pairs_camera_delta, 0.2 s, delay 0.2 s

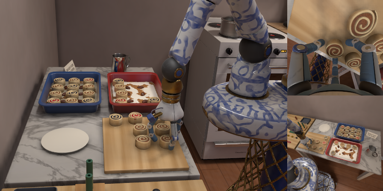R 78 148 1119, -5 91 42, -28 -41 87, 62, tips 0 -39 146, 34 20 146, -34 20 147. Base. Camera 631, 5 -91 -41

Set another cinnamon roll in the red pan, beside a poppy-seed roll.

position x=+0 y=+0 z=+0 grip=-6 thumb thumb_x=+0 thumb_y=+4 thumb_z=+0 index index_x=-4 index_y=-2 index_z=+0 middle middle_x=+4 middle_y=-2 middle_z=+0 | base forward=+0 left=+0 turn_left=+0.0
